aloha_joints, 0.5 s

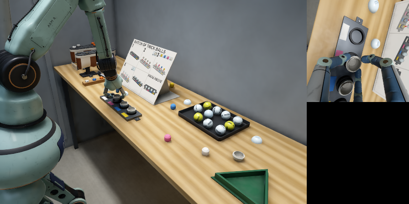R joints -29 32 129 130 18 -105, 359 300 56, 21 46 -86, 97 3 25, 36, tips 0 -29 146, 15 9 142, -26 16 146. Torso joints 286. Base. Camera 147 -823 585, 31 83 -46, 94 -35 0
[-0.509, 0.563, 2.245, 2.268, 0.321, -1.838, 0.25, 0.000, -0.029, 0.146, 0.015, 0.009, 0.142, -0.026, 0.016, 0.146, 0.286, 0.000, 0.000, 0.000]

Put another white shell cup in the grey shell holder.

[-0.507, 0.602, 2.233, 2.328, 0.343, -1.902, 0.25, 0.000, -0.030, 0.146, 0.016, 0.010, 0.142, -0.027, 0.016, 0.146, 0.286, 0.000, 0.000, 0.000]
